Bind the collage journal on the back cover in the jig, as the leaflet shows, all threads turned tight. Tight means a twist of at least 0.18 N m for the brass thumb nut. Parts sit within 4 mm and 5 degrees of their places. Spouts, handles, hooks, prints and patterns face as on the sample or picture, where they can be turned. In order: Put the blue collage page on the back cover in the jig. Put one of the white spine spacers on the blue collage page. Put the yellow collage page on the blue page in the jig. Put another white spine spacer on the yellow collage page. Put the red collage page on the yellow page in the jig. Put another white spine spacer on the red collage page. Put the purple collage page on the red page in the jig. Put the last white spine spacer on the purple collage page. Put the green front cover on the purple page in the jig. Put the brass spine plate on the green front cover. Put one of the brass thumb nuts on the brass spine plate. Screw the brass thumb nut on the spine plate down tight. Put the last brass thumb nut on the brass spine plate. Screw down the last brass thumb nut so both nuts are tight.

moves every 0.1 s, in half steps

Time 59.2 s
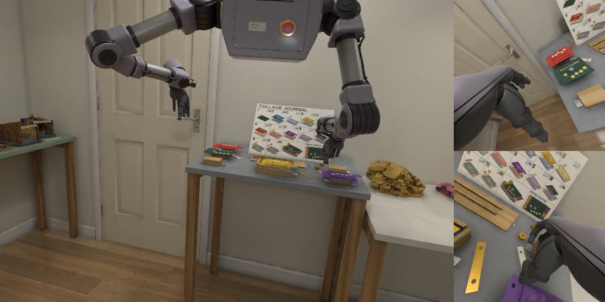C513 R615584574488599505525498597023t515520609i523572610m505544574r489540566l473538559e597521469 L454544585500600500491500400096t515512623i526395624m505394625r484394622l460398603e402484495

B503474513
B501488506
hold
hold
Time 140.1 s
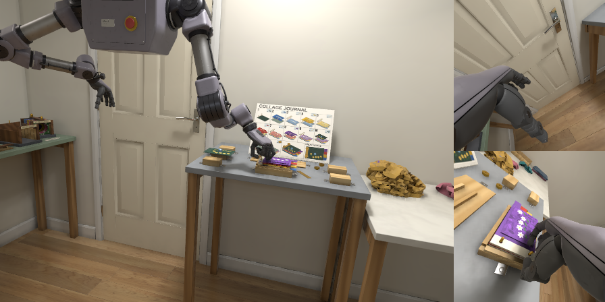C513 R543584568501600500591500459015t516525608i523567610m505543574r489540566l473538559e489523503 L347544631500600500474500403096t515512623i526395624m505394625r484394622l460398603e283484549

R497476505500498500500t500497500i500504500
R482470519500488500500
R466474537500476500500i500502500
R455484547500462500500
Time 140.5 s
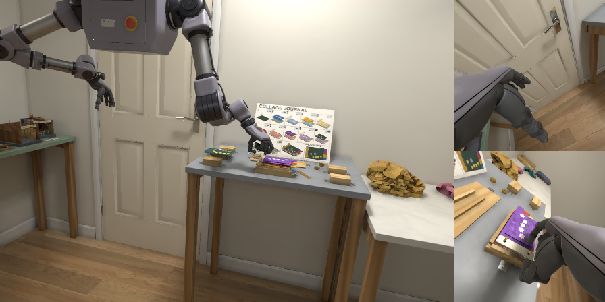C513 R539579571501600500594500467019t516523608i523571610m505543574r489540566l473538559e486524503 L347544631500600500474500403096t515512623i526395624m505394625r484394622l460398603e283484549

R452492550500450500500
R451498549502444501500
R452502547502442501500
R454502548502442501500
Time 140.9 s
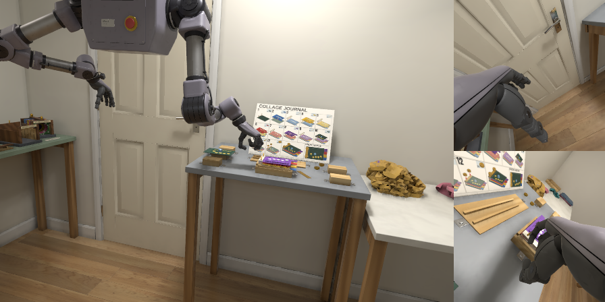C513 R529578582500600500600500504020t516523608i523571610m505543574r489540566l473538559e475526504 L347544631500600500474500403096t515512623i526395624m505394625r484394622l460398603e283484549

R454502548500442500500
R452502550500442500500
R454502548502442501500
R455502549502442501500
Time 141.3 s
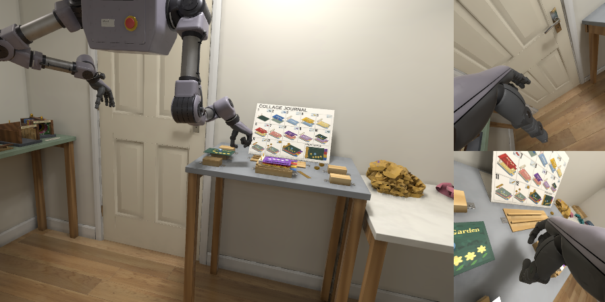C513 R519578592500600500589500545020t516523608i523571610m505543574r489540566l473538559e467527505 L347544631500600500474500403096t515512623i526395624m505394625r484394622l460398603e283484549

R454502548502442501500
R452502550502442501500
R454502548502442501500
R454504548502442501500
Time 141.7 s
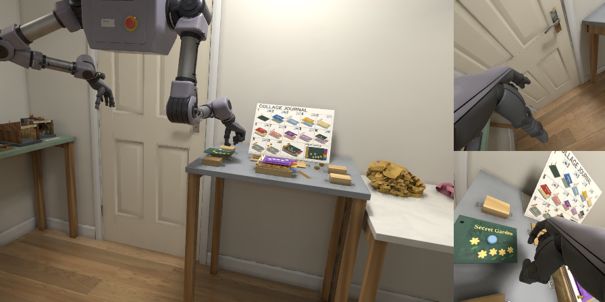C513 R510579602500600500564500577020t516523608i523571610m505543574r489540566l473538559e462528508 L347544631500600500474500403096t515512623i526395624m505394625r484394622l460398603e283484549

R452506550500442500500
R452512550499448502500
R454518548499456502500
R465524534501472503500
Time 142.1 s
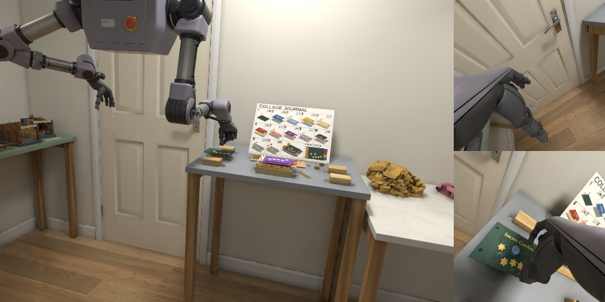C513 R500581612500600500531500595020t516523608i523571610m505543574r489540566l473538559e460530516 L347544631500600500474500403096t515512623i526395624m505394625r484394622l460398603e283484549

R480528520502488501500
R493520507
R498508503500500500500
hold
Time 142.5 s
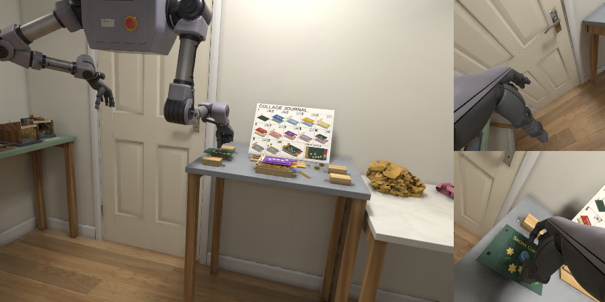C513 R497585615499600500526500597020t516523608i523571610m505543574r489540566l473538559e458530518 L347544631500600500474500403096t515512623i526395624m505394625r484394622l460398603e283484549

hold
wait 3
R499512494
R499522490
R500524493
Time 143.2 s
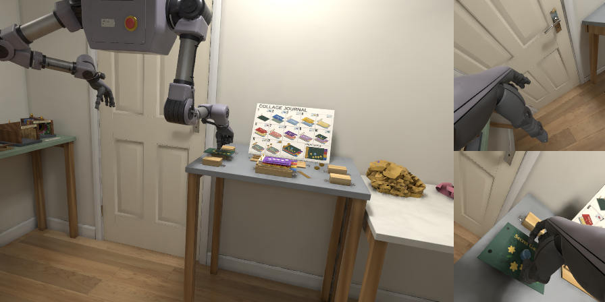C513 R497587614499600500526500597020t516523608i523571610m505543574r489540566l473538559e459530518 L347544631500600500474500403096t515512623i526395624m505394625r484394622l460398603e283484549

R501516498
R500508500501498498500
R500504500
R500500500500500500500
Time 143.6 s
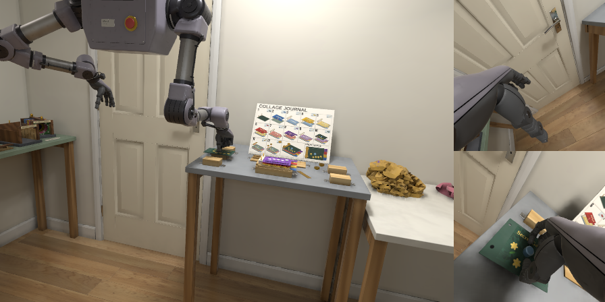C513 R497590614500600500525500597020t516523608i523571610m505543574r489540566l473538559e459530517 L347544631500600500474500403096t515512623i526395624m505394625r484394622l460398603e283484549

Rt500502500i500498500
Rt500505500i500495500
hold
Ri500495500
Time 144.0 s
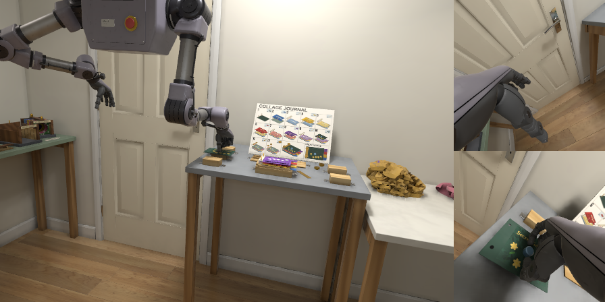C513 R497589614500600500526500597014t516526608i523567610m505543574r489540566l473538559e459530517 L347544631500600500474500403096t515512623i526395624m505394625r484394622l460398603e283484549

Ri500495500
Ri500495500
Rt500502500i500495500
Rt500503500i500495500
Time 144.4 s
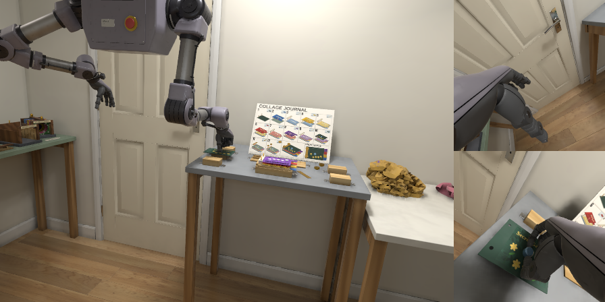C513 R497589614500600500526500597009t516528609i522561610m505543574r489540566l473538559e459530517 L347544631500600500474500403096t515512623i526395624m505394625r484394622l460398603e283484549

Rt500504500i500495500
Rt500501499i500498499
Rt501503498i500497497m500500498r500500498l500500498
Rt501504497i500496496m500500497r500500497
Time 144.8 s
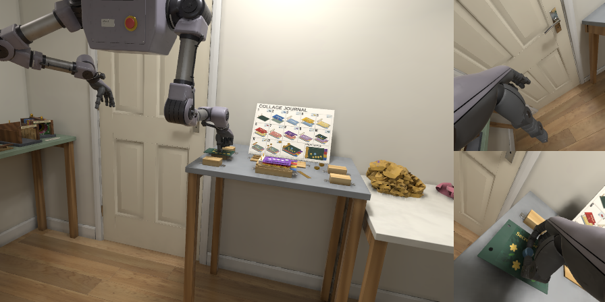C513 R497589614500600500526500597008t515529608i522559610m505543574r489540565l473538559e459530517 L347544631500600500474500403096t515512623i526395624m505394625r484394622l460398603e283484549

Rt501506498i500494497m500500497l500500497
Rm500500497r500500497
Rm500500497r500500497l500500498
Rm500500497l500500498
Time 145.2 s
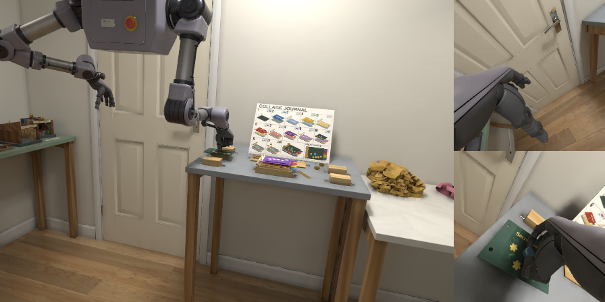C513 R497589614500600500526500597007t516529608i522559609m505543570r489540561l473538556e459530517 L347544631500600500474500403096t515512623i526395624m505394625r484394622l460398603e283484549

Rm500500497r500500497l500500498
R500498500
R500488500m500500497r500501497l500501498
R500472500
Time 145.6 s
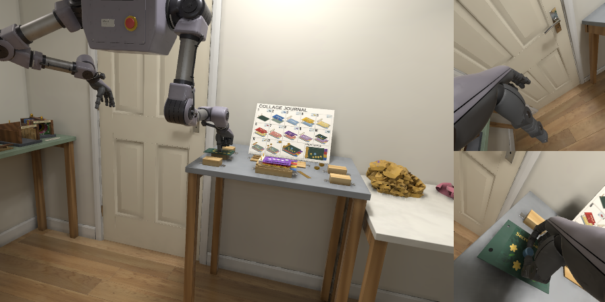C513 R497589614500600500526500597007t515529608i522559610m505543566r489540558l473538554e459530517 L347544631500600500474500403096t515512623i526395624m505394625r484394622l460398603e283484549

R500452500m500500497l500501498
R500436500m500501498r500501499l500501498
R500430500
R500438500
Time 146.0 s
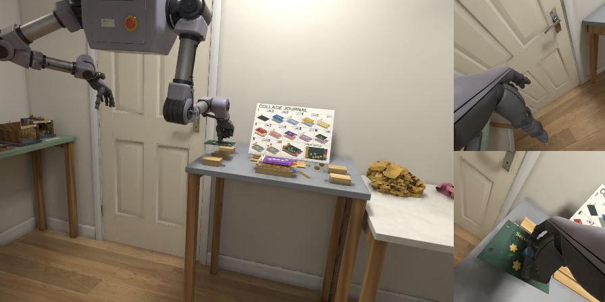C513 R497577614500600500526500597007t515529608i522559610m505544563r488542557l472539551e458530517 L347544631500600500474500403096t515512623i526395624m505394625r484394622l460398603e283484549

R499464502m500501499r500501499l500501499
R499486502
hold
hold
B500499500
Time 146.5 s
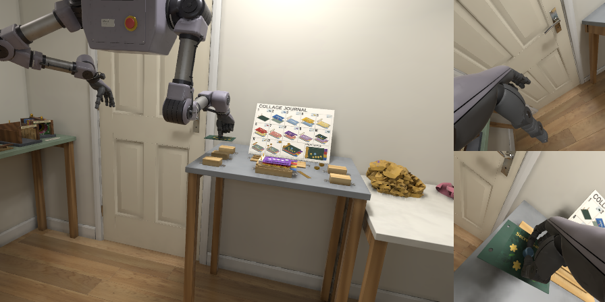C513 R497572614500600500526500597008t515529608i522559610m505545563r488543556l472540550e457530518 L347544631500600500474500403096t515512623i526395624m505394625r484394622l460398603e283484549

B500492497
B501481492
B502467486
B503454481
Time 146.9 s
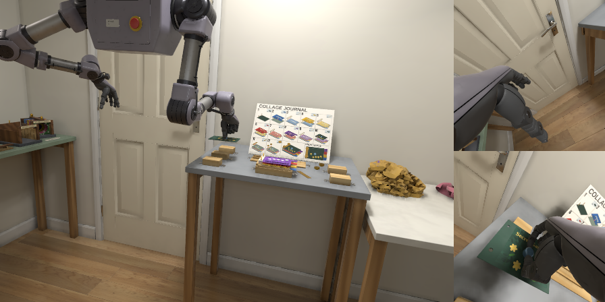C513 R505572611500600500528500596008t515529608i522559610m505545562r488543556l472540550e464530515 L355544631500600500472500404096t515512623i526395624m505394625r484394622l460398603e290484550

B503445477
B503438474
B503435472
B503435473
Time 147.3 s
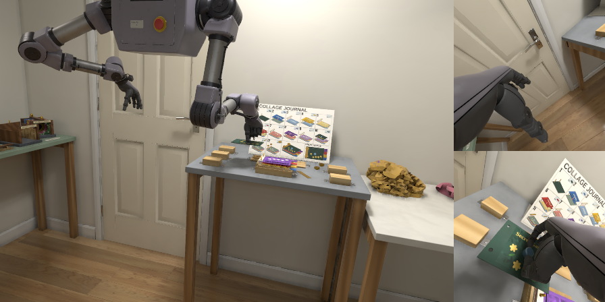C513 R535572598500600500535500594008t515529608i522559610m505545562r488543556l472540550e486530506 L387544629500600500465500406096t515512623i526395624m505394625r484394622l460398603e315484554

B503440475
B503445477
B502454480
B501467486
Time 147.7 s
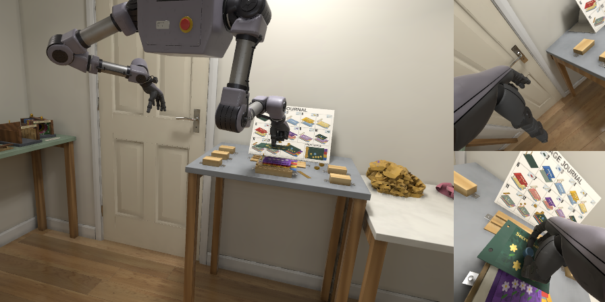C513 R561572584500600500541500591008t515529608i522559610m505545562r488543556l472540550e507530496 L416544625500600500459500409096t515512623i526395624m505394625r484394622l460398603e339484555

B501481492
hold
hold
hold
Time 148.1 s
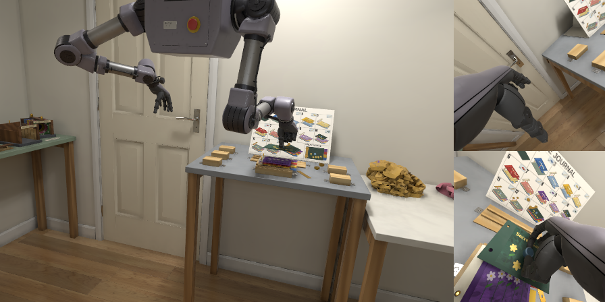C513 R566572581500600500542500591008t515529608i522559610m505545562r488543556l472540550e511530494 L421544624500600500458500409096t515512623i526395624m505394625r484394622l460398603e344484555

hold
R503500499
hold
hold
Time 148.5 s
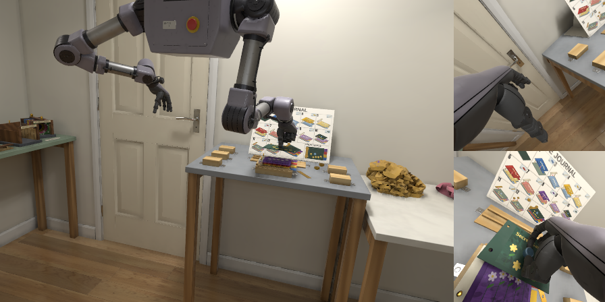C513 R566572581500600500542500591008t515529608i522559610m505545562r488543556l472540550e511530494 L421544624500600500458500409096t515512623i526395624m505394625r484394622l460398603e344484555

hold
R500494486500494500500
R498490470500488500500
R498502448500482500500
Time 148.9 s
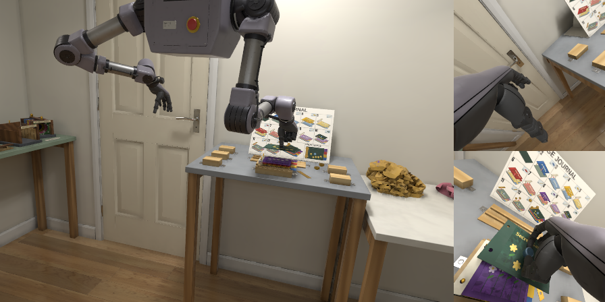C513 R566571577500600500537500593008t515529608i522559610m505545562r488543556l472540550e512530490 L421544624500600500458500409096t515512623i526395624m505394625r484394622l460398603e344484555

R497518440500478500500
R497528450500482500500
R499530476500488500500
R500522493
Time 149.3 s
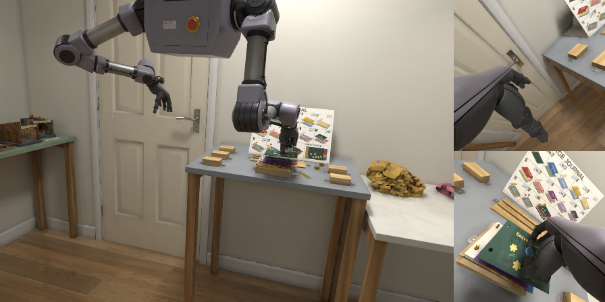C513 R566576569500600500526500597008t515529608i522559610m505545562r488543556l472540550e518526477 L421544624500600500458500409096t515512623i526395624m505394625r484394622l460398603e344484555

R501510496
hold
R500500500
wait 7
R499500502
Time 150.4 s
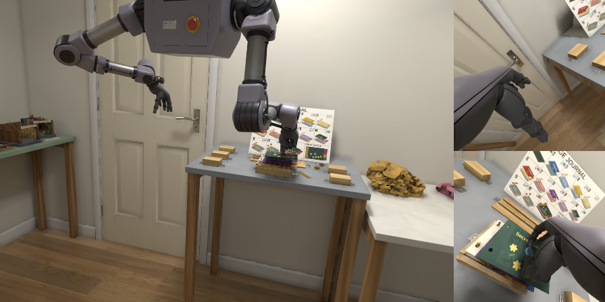C513 R566577569500600500526500597008t515529608i522559610m505545562r488543556l472540550e519526476 L421544624500600500458500409096t515512623i526395624m505394625r484394622l460398603e344484555

hold
hold
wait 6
R497500501
R492500502
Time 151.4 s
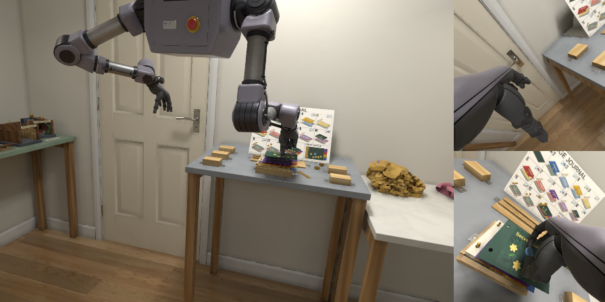C513 R566577569500600500526500597008t515529608i522559610m505545562r488543556l472540550e518526477 L421544624500600500458500409096t515512623i526395624m505394625r484394622l460398603e344484555

R489500502502502501500
R488500504
R489500505502502501500
R489502505
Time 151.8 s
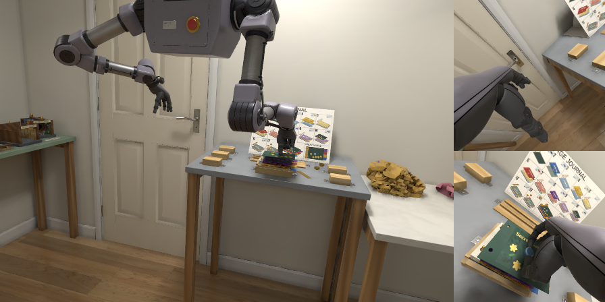C513 R563577570499600501527499596008t515529608i522559610m505545562r488543556l472540550e515526478 L421544624500600500458500409096t515512623i526395624m505394625r484394622l460398603e344484555

R489502502500502500500
R489504502500502500500
R489504502502502501500
R491506503
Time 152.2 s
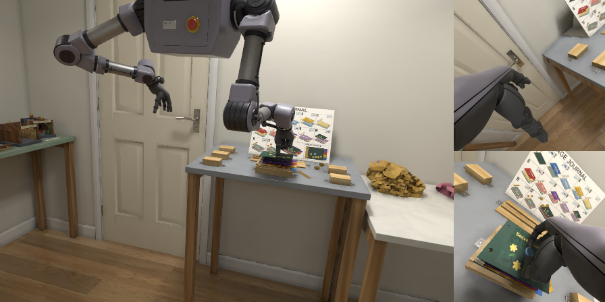C513 R561578570499600502528499596008t515529608i522559610m505545562r488543556l472540550e511526479 L421544624500600500458500409096t515512623i526395624m505394625r484394622l460398603e344484555

R494508501
R499510502
R500510500
R500510500
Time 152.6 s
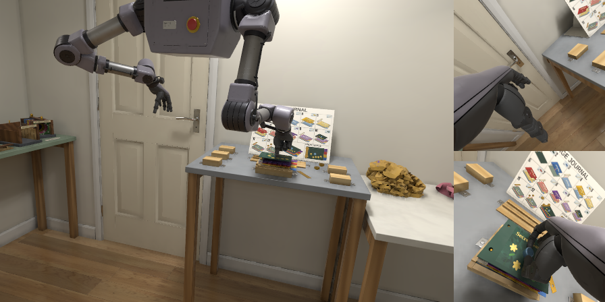C513 R560580570499600502528499596008t515529608i522559610m505545562r488543556l472540550e510526479 L421544624500600500458500409096t515512623i526395624m505394625r484394622l460398603e344484555

R500510500
R500510500
R500510500
R500510500
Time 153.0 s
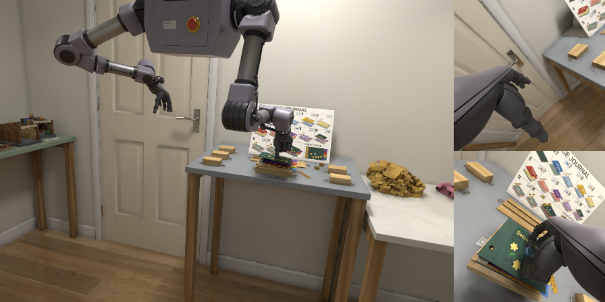C513 R560581571499600502528498596008t515529608i522558609m505545562r488543556l472540550e510526480 L421544624500600500458500409096t515512623i526395624m505394625r484394622l460398603e344484555

R500500500
hold
hold
hold
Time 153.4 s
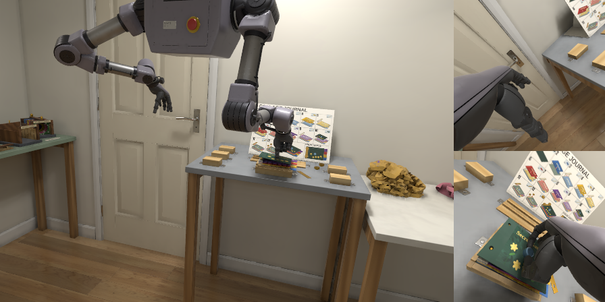C513 R560581571499600502528499596008t515529608i522558609m505545562r488543556l472540550e511527480 L421544624500600500458500409096t515512623i526395624m505394625r484394622l460398603e344484555

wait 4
R499504497
R501508498
R501510498
hold
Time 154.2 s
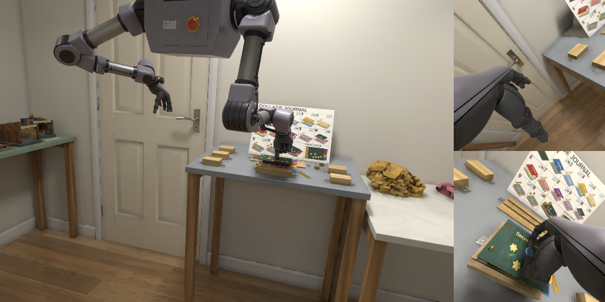C513 R560583570499600502528499596008t515529608i522558609m505545562r488543556l472540550e511527479 L421544624500600500458500409096t515512623i526395624m505394625r484394622l460398603e344484555

hold
hold
R500502500500502500500
hold
R500500500
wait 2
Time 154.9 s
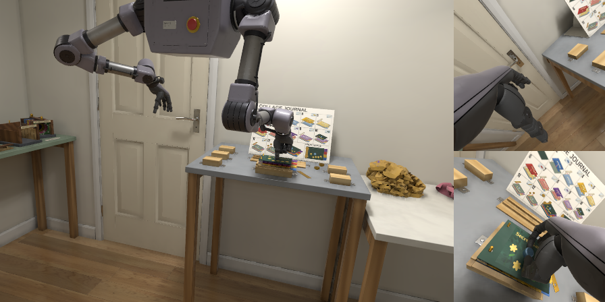C513 R561583570499600502529499596008t515529608i522559610m505545562r488543556l472540550e511526479 L421544624500600500458500409096t515512623i526395624m505394625r484394622l460398603e344484555

hold
Rt501503499i500498499
Rt500499500i500500501
Ri500501500
Rt500499500
Rt500499500i500501499
Rt500498500i500502500
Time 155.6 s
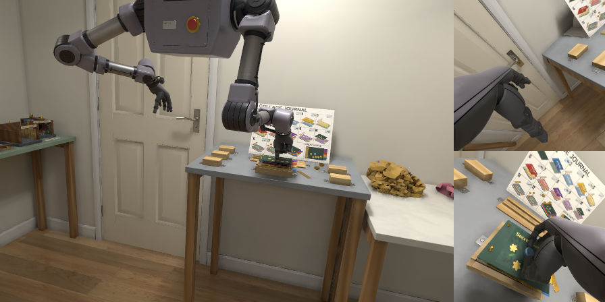C513 R561583570499600502529499596011t515527608i522560610m505545562r488543556l472540550e511526479 L421544624500600500458500409096t515512623i526395624m505394625r484394622l460398603e344484555

Rt500494500i500506500m500500501r500500501l500500501
Rt500492501i501510500m500499505r500499505l500499504
Rt500495500m500498507r500497506l501498506
Rt500499500m500498508r500497507l501498506
